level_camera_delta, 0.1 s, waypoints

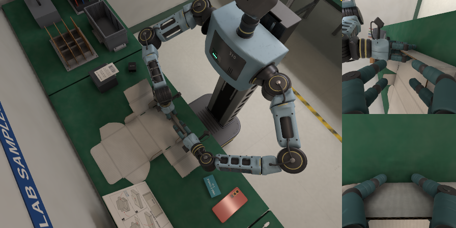R 8 1082 492, 10 99 7, 59 0 -81, 40, tips 18 -28 131, 19 29 131, -19 28 130, -19 -29 131. L 68 991 364, -48 37 80, 40 90 -18, 41, tips 19 29 131, 19 -28 131, -19 -28 131, -19 27 131. Base. Camera 1102, 2 91 40, 100 -2 0

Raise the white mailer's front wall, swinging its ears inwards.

R499508500500500499499t500499501i500499500m500500500r500501500 L500504500501500500500t500499500i500500500m500500500r500516500 B500500500
